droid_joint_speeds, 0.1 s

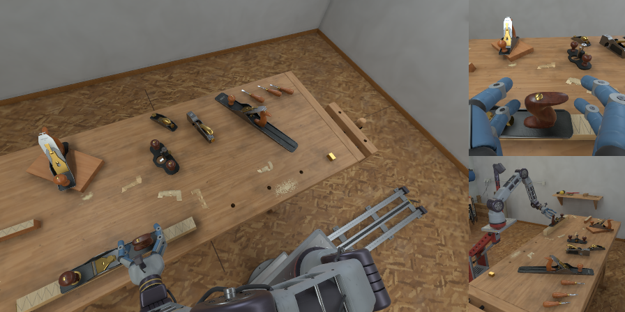R joints -63 46 115 82 -60 70, 638 401 178, 89 -15 -43, -17 -99 0, 95, tips 18 -55 147, 18 56 147, -18 49 147, -18 -49 147. Torso joints 555. Base. Camera 431 279 948, 32 -37 -87, -61 -78 11

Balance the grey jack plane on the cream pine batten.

[0.06, -0.47, 0.01, 0.40, 0.29, -0.64, 0.24, 0.000, 0.000, 0.000, 0.000, 0.000, 0.000, 0.000, 0.000, 0.000, 0.000, 0.000, 0.000, 0.000, 0.000, 0.000, 0.00]
